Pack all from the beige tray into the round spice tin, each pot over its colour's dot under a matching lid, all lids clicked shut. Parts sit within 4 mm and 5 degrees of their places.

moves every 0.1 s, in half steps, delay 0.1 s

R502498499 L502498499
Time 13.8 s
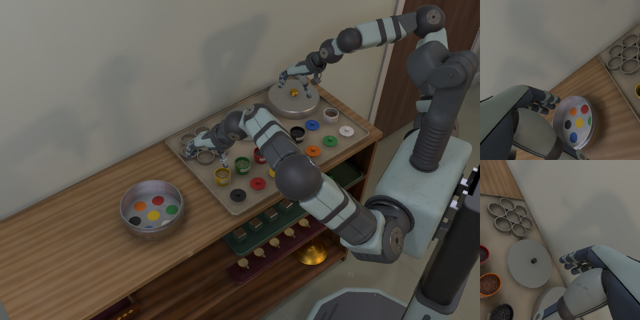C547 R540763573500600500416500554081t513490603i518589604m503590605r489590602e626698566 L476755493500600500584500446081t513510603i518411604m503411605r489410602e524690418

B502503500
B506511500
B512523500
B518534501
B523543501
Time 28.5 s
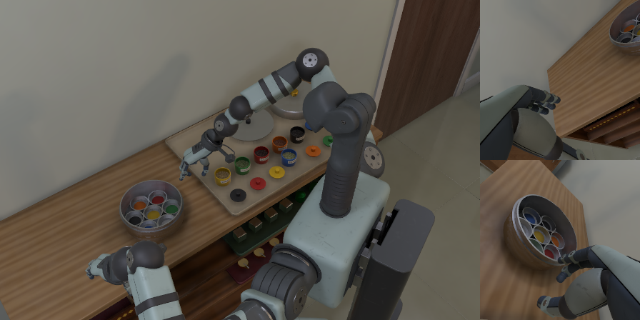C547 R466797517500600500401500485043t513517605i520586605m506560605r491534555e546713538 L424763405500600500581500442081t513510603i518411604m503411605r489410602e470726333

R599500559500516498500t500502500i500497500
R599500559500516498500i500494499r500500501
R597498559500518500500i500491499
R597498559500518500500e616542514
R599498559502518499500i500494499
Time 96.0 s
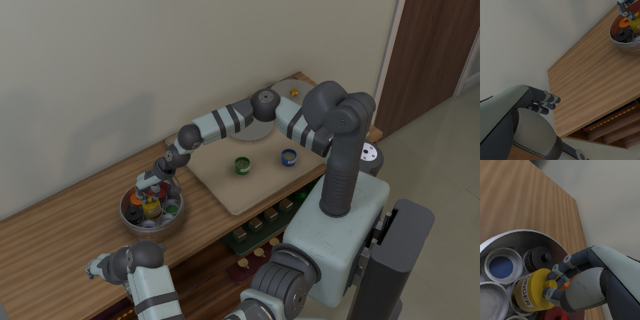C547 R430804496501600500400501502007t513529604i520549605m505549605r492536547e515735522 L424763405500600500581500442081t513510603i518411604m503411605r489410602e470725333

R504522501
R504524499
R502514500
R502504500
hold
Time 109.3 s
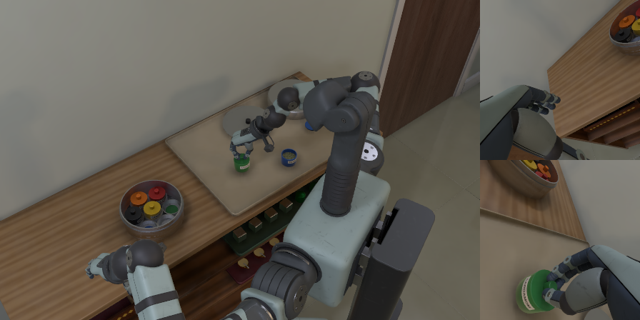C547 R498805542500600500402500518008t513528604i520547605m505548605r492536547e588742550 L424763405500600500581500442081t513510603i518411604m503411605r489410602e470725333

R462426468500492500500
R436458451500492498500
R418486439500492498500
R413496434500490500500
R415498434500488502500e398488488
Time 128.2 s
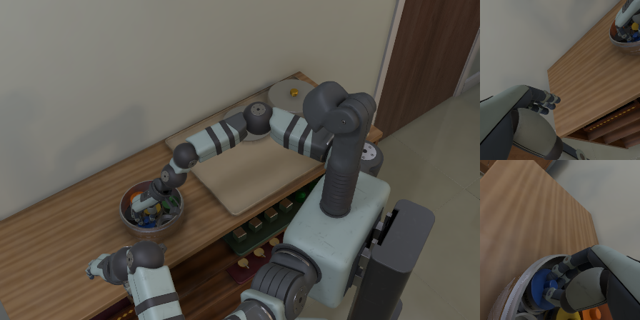C547 R427809481500600500400500492007t513529604i520548606m505548605r492536546e510741515 L424763405500600500581500442081t513510603i518411604m503411605r489410602e470725333

Ri500501500m500501500
Ri500501500
Rt500500499i500502500m500502500
Rt500499500i500502500m500502500
Rt500496500i500505500m500506500
Rt500495500i500505500m500505500r500499504
Rt500497500r500499505
Rt500499500r500500505
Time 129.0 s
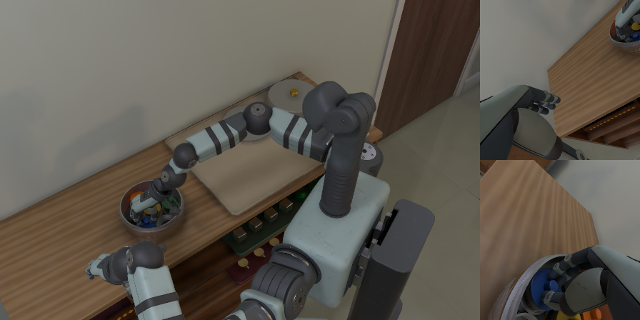C547 R427810481500600500400500492017t513523604i520553606m505554605r492536547e510741515 L424763405500600500581500442081t513510603i518411604m503411605r489410602e470725333

Rt500501500r500499505
hold
R502490500r500498503
R502478500r500499502
R505462503500502500500t500497500i499504500m500504500e505486503
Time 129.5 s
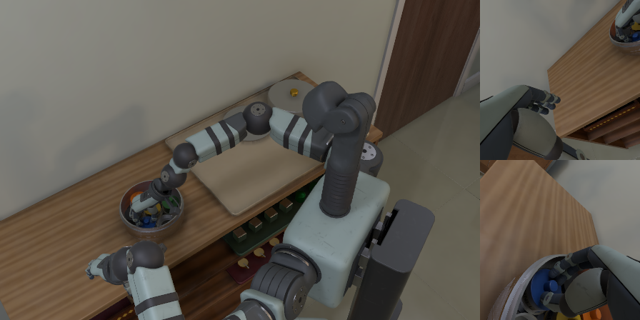C547 R427809481500600500400500492020t513523604i520555606m505555605r492534554e510740515 L424763405500600500581500442081t513510603i518411604m503411605r489410602e470725333

R515450508500504500500e506480508
R534450523500506500500
R560464541500508500500
R580480559500508500500
R589492565500508500500
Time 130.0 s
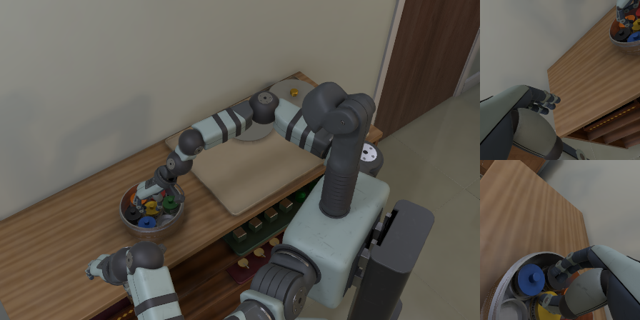C547 R434798486500600500400500496026t512520604i520559606m505559605r492534555e515734522 L424763405500600500581500442081t513510603i518411604m503411605r489410602e470725333

R589498565500510500500e570502567
R589500565500512500500e574506561
R588500563500512498500e576504553
R590498563500512498500
R588498563500512500500
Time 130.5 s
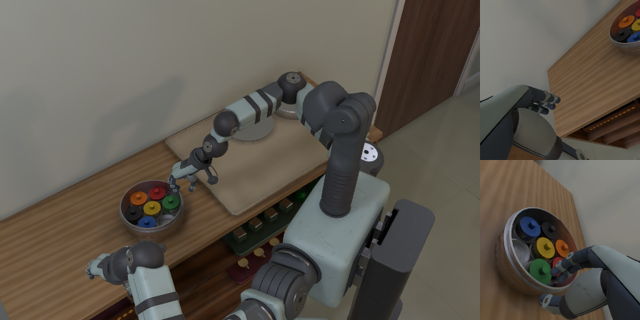C547 R457798503500600500400500506026t512520604i520559606m505559605r492534555e536734540 L424763405500600500581500442081t513510603i518411604m503411605r489410602e470726333

R587498564500514500500
R589500565500514500500
R589500565500512498500e599514526
R587498564500512498500
R588498563500514500500
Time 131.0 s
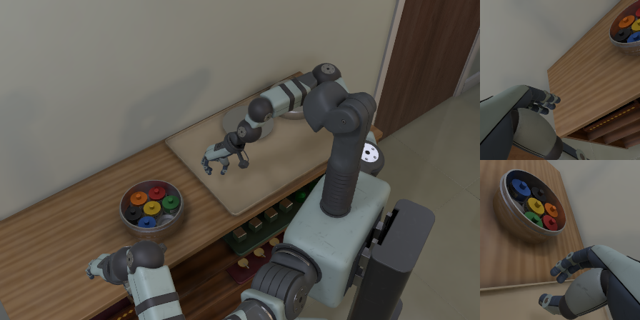C547 R481798520500600500402500518026t512520604i520559606m505559605r492534555e561735550 L424763405500600500581500442081t513510603i518411604m503411605r489410602e470726333

R588500563500516500500
R588500563500516500500
R588498563500518500500
R588498561500520498500
R588500561500522498500
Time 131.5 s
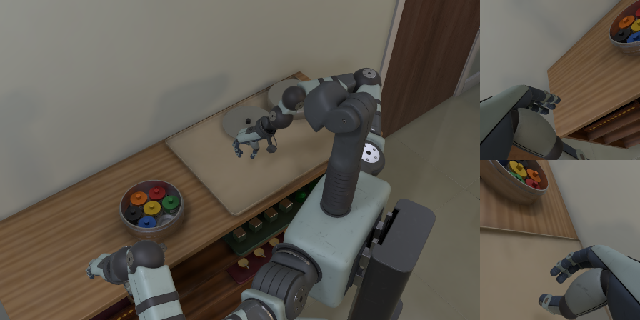C547 R504798537499600500405499532026t512520604i520559606m505559605r492534555e591740549 L424763405500600500581500442081t513510603i518411604m503411605r489410602e470726333

R589500559500524500500
R591498557500526500500
R594498554500526500500
R596498554500528500500e570526449
R594500552500530498500
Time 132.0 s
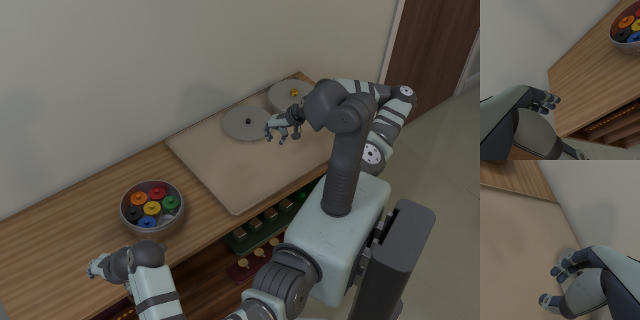C547 R528797553499600500415500553026t512520604i520559606m505559605r492534555e615748538 L424763405500600500581500442081t513510603i518411604m503411605r489410602e470725333

R595500550500530498500
R595498548500532500500
R596498546500532500500e543506449
R596500546502532500500e544488447
R596500546502534499500e541482450
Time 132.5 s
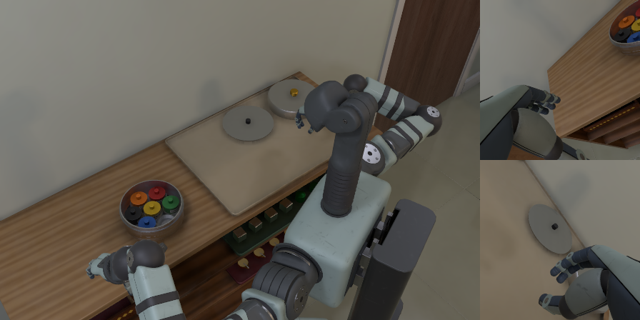C547 R554798566500600499433500575026t512520604i520559606m505559605r492534555e630754524 L424763405500600500581500442081t513510603i518411604m503411605r489410602e470725333

R598498545500536498500e528492460
R598498546500536500500e524498463
R598506545500536500500
R590520543500534500500
R580542536500528500500
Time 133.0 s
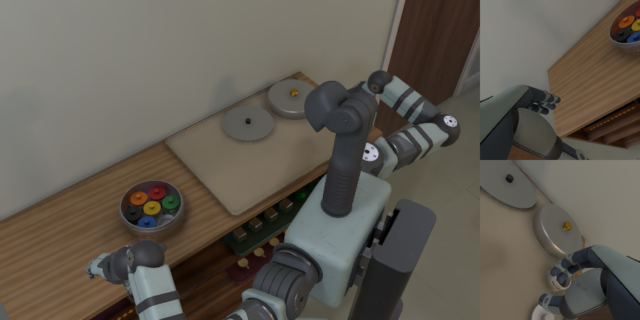C547 R580798579500600500461500592026t512520604i520559606m505559605r492534555e638752513 L424763405500600500581500442081t513510603i518411604m503411605r489410602e470725333

R554556525502520499500
R524560510502512499500
R506544501500506500500
R500520498
hold
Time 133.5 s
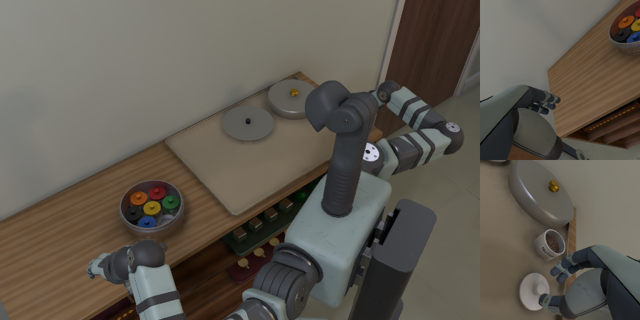C547 R591811585500600500477500597026t512520604i520559606m505559605r492534555e640755509 L424763405500600500581500442081t513510603i518411604m503411605r489410602e470725333

R499498498502500500500
R500498498
hold
R500506498t500502500i500497500m500497500
R500516498t500505499i500496499m500498499
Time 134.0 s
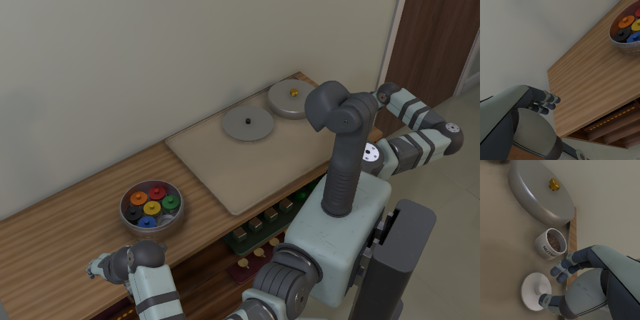C547 R591812584500600500477500597026t512520604i520559606m505559605r492534555e640755509 L424763405500600500581500442081t513510603i518411604m503411605r489410602e470725333

R502522499t500502500i500498499m500499500
R502522500t500501500i500498500
R500516498t500504499i500498500m500498500r500500499
R500506498t501509498i500495499m500496499r500500497
Rt500499500i501500500m500500501r500500501
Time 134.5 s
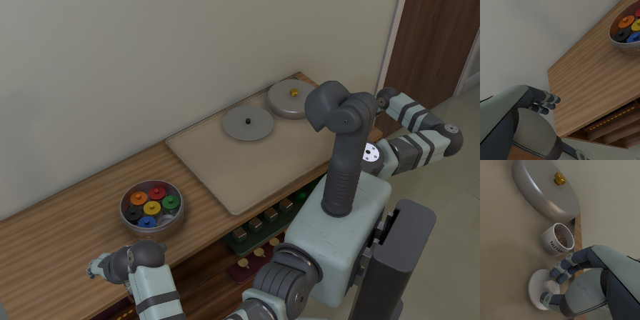C547 R591817585500600500477500597020t513523604i520555605m505557605r492534555e640756509 L424763405500600500581500442081t513510603i518411604m503411605r489410602e470725333

Ri500502500m500501501r500500501
Rt500498502i500499501m500499501
Rt500502501i500496500m500495500
Rt500504500
Rt500506500i500495500m500494500
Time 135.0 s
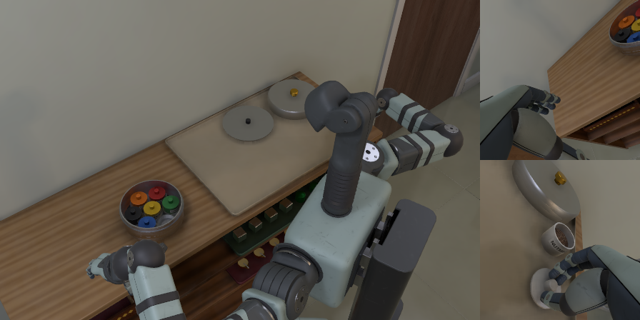C547 R591817584500600500477500597016t513525605i520553605m505554606r492534555e640756508 L424763405500600500581500442081t513510603i518411604m503411605r489410602e470725333

Rt500505500i500495500m500495500
Rt500503500m500495500
Rt500503499i500499499m500498499
Rt501508497i499498499m500497498r500500499
Rt501513496i499496498m500495497r500500497
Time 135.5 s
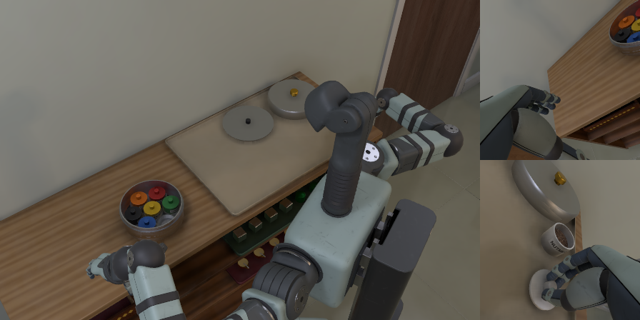C547 R591817585500600500477500597009t513528605i520548606m505549606r492534555e640756508 L424763405500600500581500442081t513510603i518411604m503411605r489410602e470725333

Rt501512496
R500486498t501512496i499494498m500494497
R500460498r500500498
R497436503r500500498
R488418514r500500498
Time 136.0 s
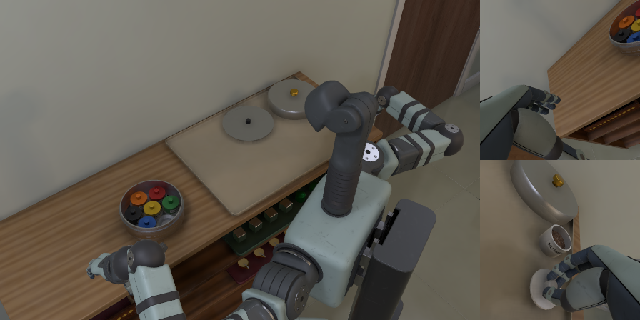C547 R591813585500600500477500597007t513530604i520549605m506549605r492534552e640755509 L424763405500600500581500442081t513510603i518411604m503411605r489410602e470725333

R475428535
R456458561m499493497r500500498
R450484570
R456496561
R472498538r500501498
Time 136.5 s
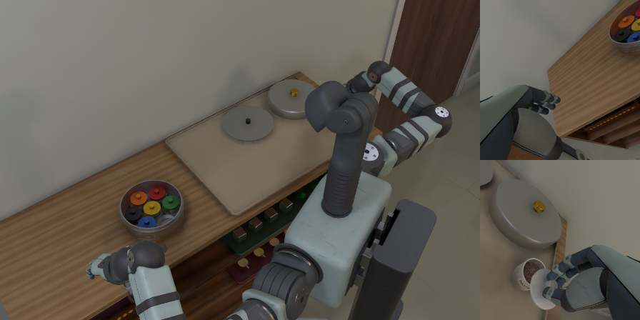C547 R583799596500600500477500597007t513530604i520549605m505549605r492534549e632749522 L424763405500600500581500442081t513510603i518411604m503411605r489410602e470725333

R488496516
hold
hold
Rr500501499
hold
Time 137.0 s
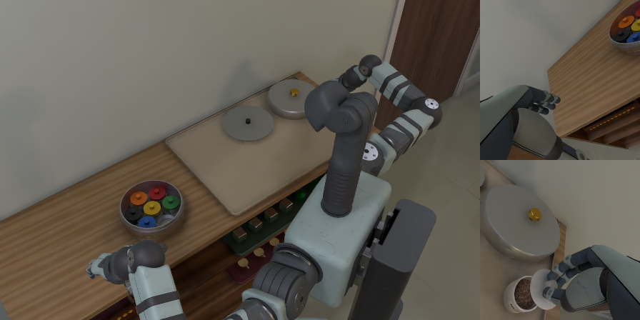C547 R579799601500600500477500597007t513530604i520549605m505549605r492535548e628748527 L424763405500600500581500442081t513510603i518411604m503411605r489410602e470725333

R500500498
hold
R501498496
hold
hold
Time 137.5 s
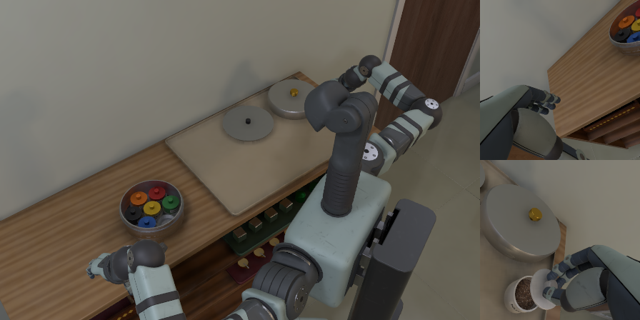C547 R579799601500600500477500597007t513530604i520549605m505549605r492536547e628748527 L424763405500600500581500442081t513510603i518411604m503411605r489410602e470725333

hold
R499516498
R499532498
R500538498
R500534498
R501528496
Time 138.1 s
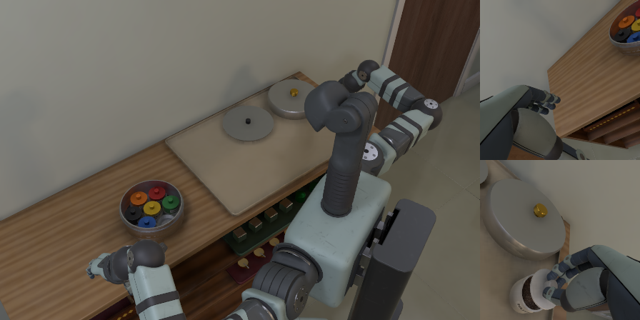C547 R579805601500600500477500597007t513530604i520549605m505549605r492536547e628749527 L424763405500600500581500442081t513510603i518411604m503411605r489410602e470725333

R501520496
R502518499
R502520499
R502518499
hold
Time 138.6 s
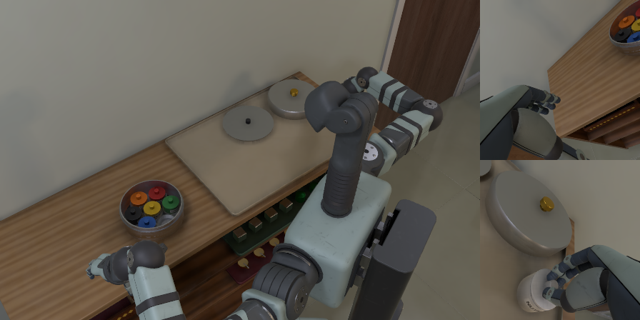C547 R579810601500600501477499597007t513529604i520548605m505549605r492536547e628749527 L424763405500600500581500442081t513510603i518411604m503411605r489410602e470725333

R502516499
hold
R502512499t500511496m500495498r500501500
R502500499
R502484499
R502460499498498500500
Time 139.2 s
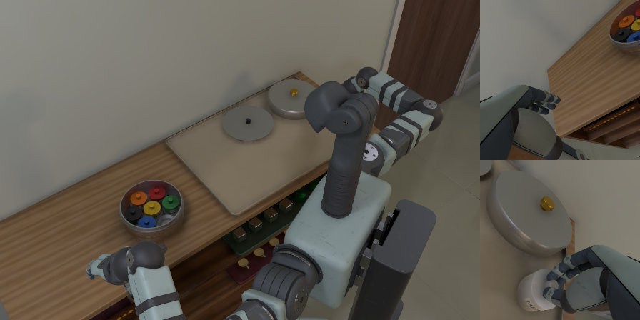C547 R579810601500600500477500597007t513529604i520548605m505549605r492536547e628749527 L424763405500600500581500442081t513510603i518411604m503411605r489410602e470725333

R499434496500494500500
R487416485500488500500
R472414473500482500500
R445442454500476500500
R425474436500472500500
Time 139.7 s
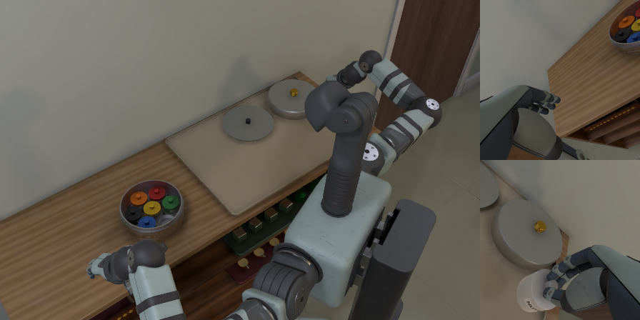C547 R574792598500600500467500594007t513530604i520548605m505549605r492537547e628748527 L424763405500600500581500442081t513510603i518411604m503411605r489410602e470725333

R417492428500470500500e494488509
R415496426500468500500
R417500426500466500500
R417500426500466502500
R415500426498464500500
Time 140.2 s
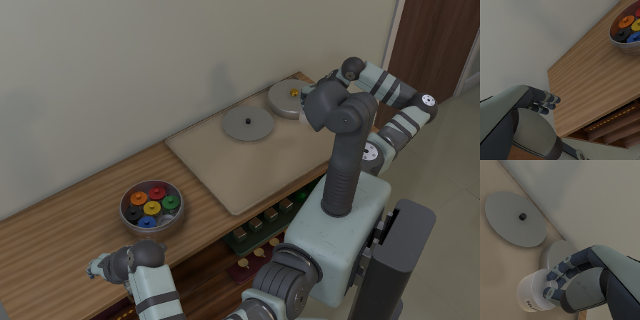C547 R552790579500600501441499581007t513530604i520548605m505549605r492537547e625747530 L424763405500600500581500442081t513510603i518411604m503411605r489410602e470725333

R415498428498464500500
R417498428500464500500
R417498428500464502500
R417498428500466502500
R417498426500466500500
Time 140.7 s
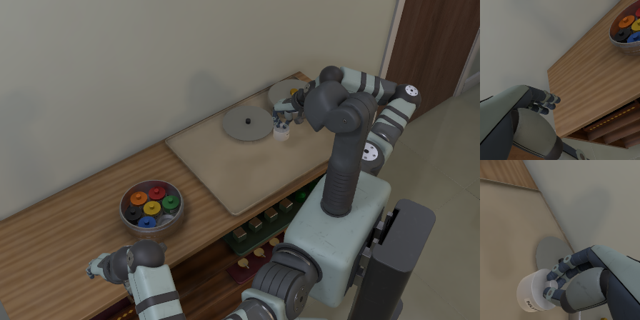C547 R529790560500600500418500557007t513530604i520548605m505549605r492537547e615745539 L424763405500600500581500442081t513510603i518411604m503411605r489410602e470725333

R415498426500468500500
R415500426500470500500
R417498428500472500500
R417498428500474502500
R417498428500476502500
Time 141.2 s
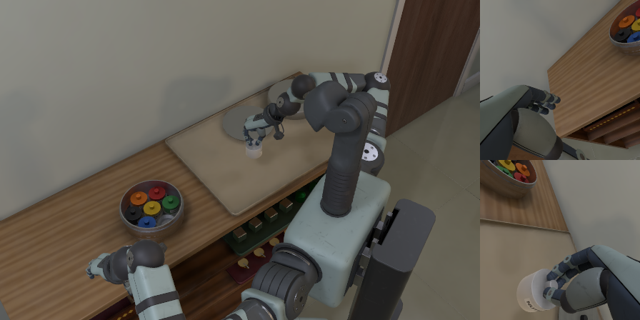C547 R505790541500600501405500531007t513530604i520548605m505549605r492537547e594742548 L424763405500600500581500442081t513510603i518411604m503411605r489410602e470725333

R419498429500476500500t500511497i498494498e396496514
R417498428500480500500e393498507
R417500428498482501500
R415498426500482502500
R419498427500484500500
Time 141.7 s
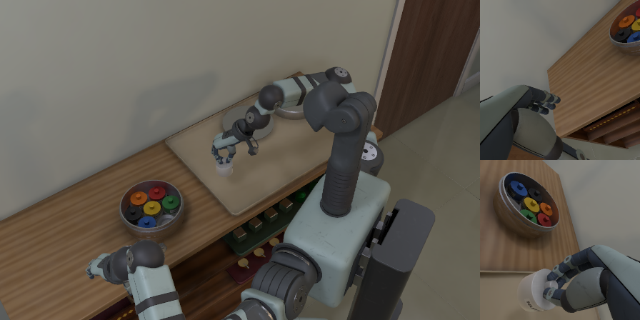C547 R482791522500600500401500512007t512529604i520548605m505549605r492537547e567739551 L424763405500600500581500442081t513510603i518411604m503411605r489410602e470725333

R417498426500484500500
R417496428500484502500e401500466
R418498431500484502500e405502458
R418498431500484500500e412502454
R419498429500486502500
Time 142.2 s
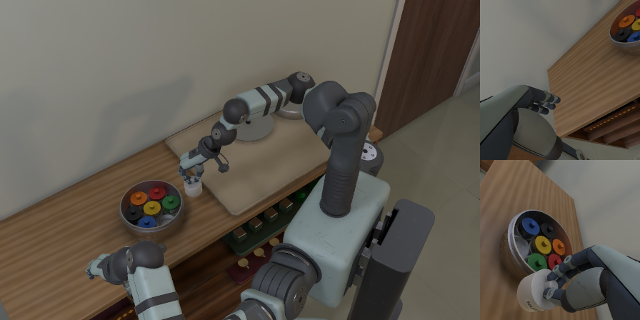C547 R459791502501600500400501497007t512529604i519548605m505549605r492537547e540737543 L424763405500600500581500442081t513510603i518411604m503411605r489410602e470725333

R422498430500488502500
R434498443500490502500
R451498457502492500500
R475498477
R495498495500498502500
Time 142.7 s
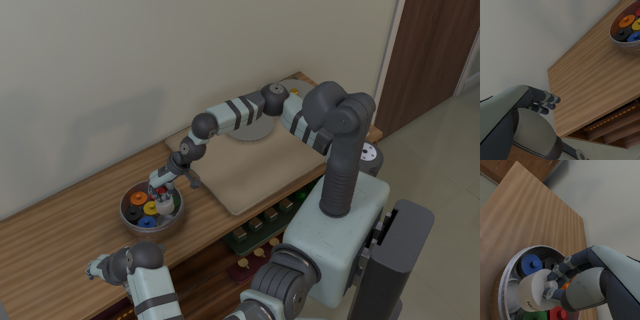C547 R441790487501600501401501487007t512529604i519548605m505549605r492537547e521736529 L424763405500600500581500442081t513510603i518411604m503411605r489410602e470725333

hold
hold
hold
R502498499
hold
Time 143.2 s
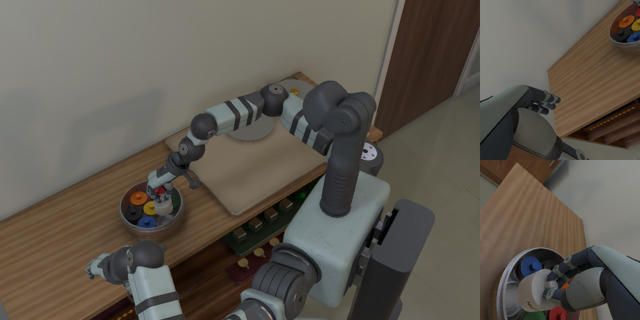C547 R441790487500600500401500487007t512529604i519548605m505549605r492537547e520736528 L424763405500600500581500442081t513510603i518411604m503411605r489410602e470725333

hold
R506496501
hold
R504498501
hold
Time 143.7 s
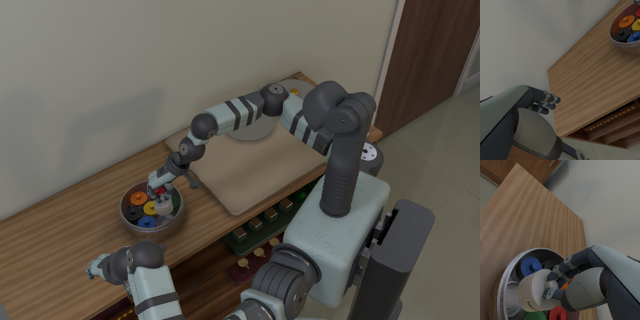C547 R441790487500600500401500487007t512529604i519548605m505549605r492537547e520735528 L424763405500600500581500442081t513510603i518411604m503411605r489410602e470725333

R504514499
R507540496e496530501
R507558496e499544504
R504562499
R504552501
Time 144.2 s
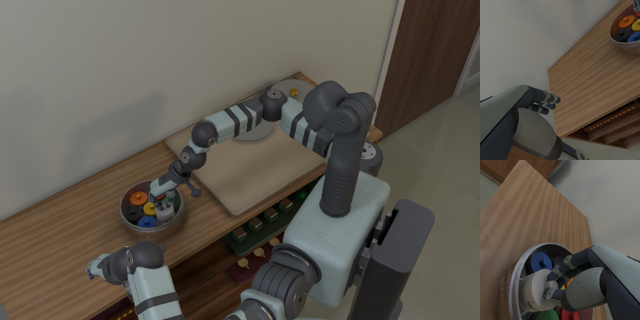C547 R441799486500600500401500487007t512529604i519548605m505549605r492537547e520741529 L424763405500600500581500442081t513510603i518411604m503411605r489410602e470725333

R504536501
R504524501
R502522500
R504518501
hold
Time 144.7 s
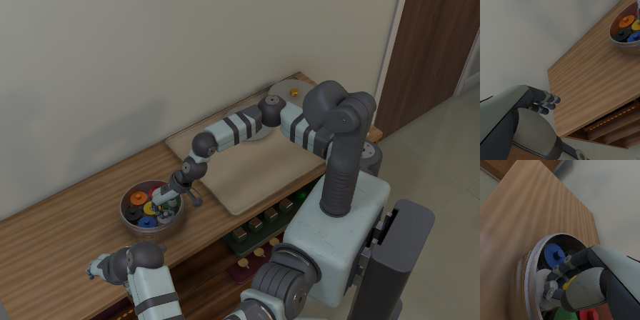C547 R441809486500600500401500487007t512529604i519548605m505549605r492537547e520746529 L424763405500600500581500442081t513510603i518411604m503411605r489410602e470725333

R502500500
hold
hold
hold
Rt501506498i500497499m500497499
Rt500501500i500500501m500500501
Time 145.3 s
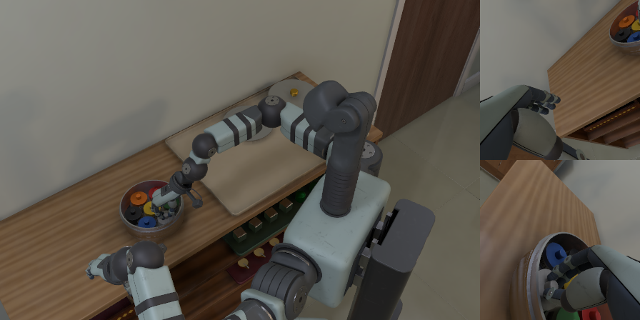C547 R441809486500600500401500487007t512529604i519548605m505549605r492537547e520747529 L424763405500600500581500442081t513510603i518411604m503411605r489410602e470725333

Rt500499500i500501500m500501500
hold
Rt500499499i500501499m500501499
Rt500499500i500502500m500502500
Rt500496500i500506500m500506500
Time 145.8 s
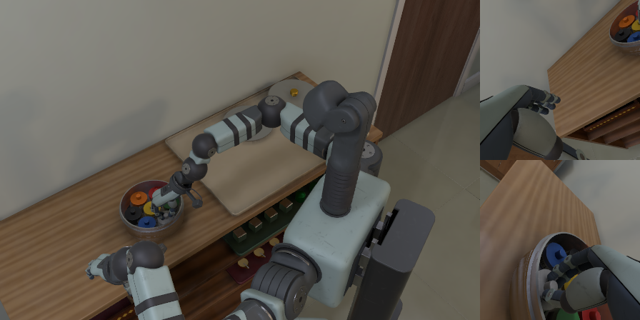C547 R441809486500600500401500487010t512527605i520549605m505550605r492537547e520747529 L424763405500600500581500442081t513510603i518411604m503411605r489410602e470725333

R504498501t500496500m500505500r500499504
hold
Rt500499500r500499504
Rm501500500r500499504
Rr500499504
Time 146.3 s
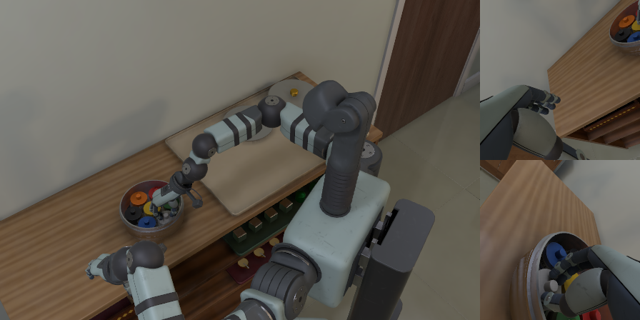C547 R441809486500600500401500487020t512523604i520555605m505555605r492536550e520747529 L424763405500600500581500442081t513510603i518411604m503411605r489410602e470725333

R502490500r500499504
R502478500
R505464503500502500500t501497500i500504500m500503500
R510450511500506500500t501495500i500505500m500505500
R523450534500510500500e520482519
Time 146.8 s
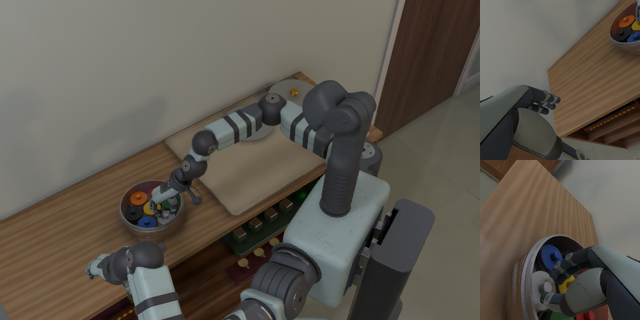C547 R441805486500600500401500488021t512523605i520556605m506556605r492534555e520744529 L424763405500600500581500442081t513510603i518411604m503411605r489410602e470725333

R540464565500514500500t500497500
R552484589500516500500i500501500
R556492598500518500500
R557498596500520500500
R557500594500520500500e571504540
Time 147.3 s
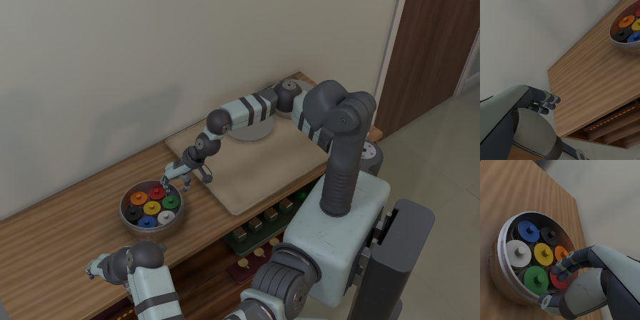C547 R451798504500600500400500501030t513518605i520560605m506560605r492534555e533740539 L424763405500600500581500442081t513510603i518411604m503411605r489410602e470725333

R556498592500520500500e568510535
R557498594500522500500e573506530
R557500596500522500500e568504525
R557500596500524498500e568504519
R555498594500524500500e562502515
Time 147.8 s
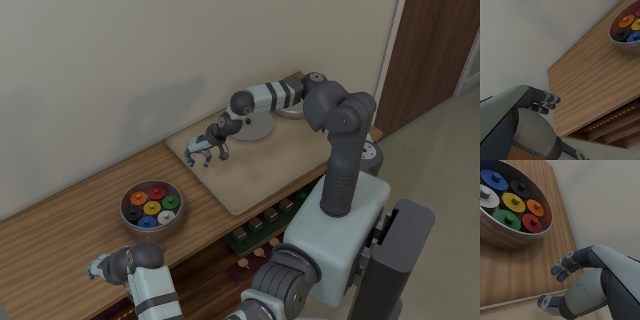C547 R466798529500600500402500520030t513518605i520560605m506560605r492534555e553742548 L424763405500600500581500442081t513510603i518411604m503411605r489410602e470726333

R555500594500524500500e563502511
R555498594500526500500e558504508
R557498596500526500500
R555498596500526500500
R555500596500526500500
